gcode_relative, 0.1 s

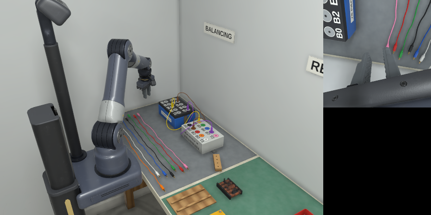R 445 407 185, 10 19 -98, -92 -36 -16, 24. Base. Camera -210 -995 966, 41 77 -49, 87 -49 -4

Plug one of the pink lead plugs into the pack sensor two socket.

G91 G1 X-5.9 Y2.4 Z-7.3 A3.7 B1.9 C-1.4 S23.6
